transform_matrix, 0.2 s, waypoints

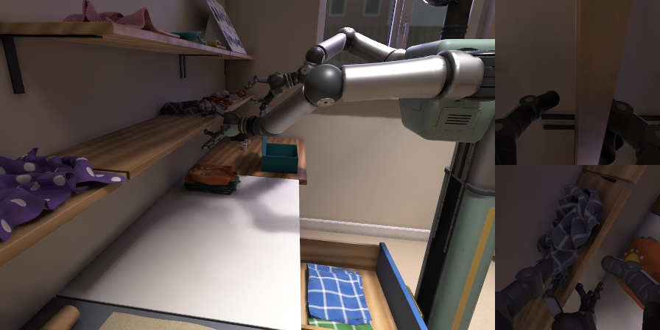R 688 -193 1163, 94 1 -34, -29 -51 -81, 45, tips 0 -32 145, 23 102 129, 0 30 146, -23 100 131. L 835 -33 1063, 99 -15 0, -1 -6 100, 34, tips 0 27 145, 23 -98 133, 0 -25 147, -23 -100 132. Base. Camera 467 1028 1268, 17 -93 -32, -98 -19 2
right matrix: 0.185 -0.288 0.940 0.688 -0.862 -0.507 0.014 -0.193 0.472 -0.813 -0.341 1.163; gripper: 0.045; thumb: 0.000 -0.032 0.145; index: 0.023 0.102 0.129; middle: 0.000 0.030 0.146; ring: -0.023 0.100 0.131
left matrix: 0.150 -0.006 0.989 0.835 0.987 -0.064 -0.151 -0.033 0.064 0.998 -0.004 1.063; gripper: 0.034; thumb: 0.000 0.027 0.145; index: 0.023 -0.098 0.133; middle: 0.000 -0.025 0.147; ring: -0.023 -0.100 0.132
base: 0.000 0.000 0.000

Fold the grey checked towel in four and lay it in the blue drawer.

right matrix: 0.185 -0.288 0.940 0.688 -0.862 -0.507 0.014 -0.193 0.472 -0.812 -0.342 1.163; gripper: 0.044; ring: -0.023 0.104 0.128
left matrix: 0.150 -0.005 0.989 0.834 0.987 -0.064 -0.151 -0.033 0.064 0.998 -0.005 1.061; thumb: 0.000 0.027 0.144; index: 0.023 -0.100 0.131; middle: 0.000 -0.024 0.146; ring: -0.023 -0.103 0.129
